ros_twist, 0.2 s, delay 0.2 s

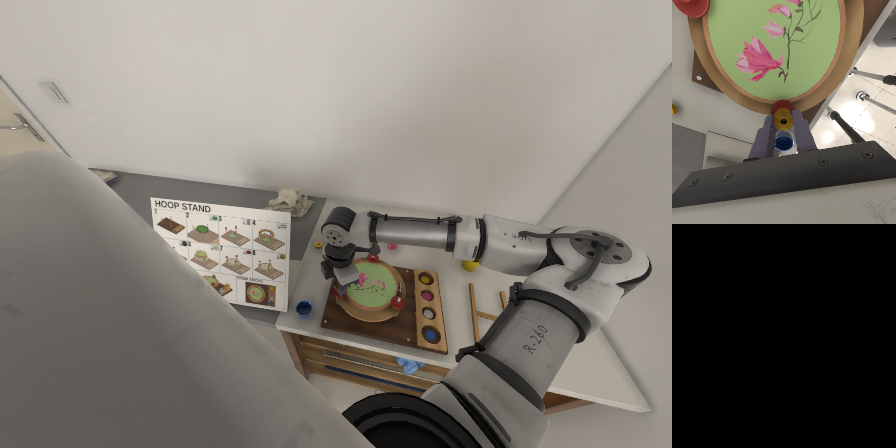R 506 247 107, 0 0 -100, -45 -89 0, 24. Base. Camera 235 51 647, 58 45 -68, 61 -79 0

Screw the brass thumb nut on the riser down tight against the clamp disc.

twist: {linear: {x: -0.017, y: 0.003, z: 0.000}, angular: {x: 0.00, y: 0.04, z: -0.13}}
gripper: {position: 0.000}
cmd_vel: {linear: {x: 0.000, y: 0.000}, angular: {z: 0.00}}
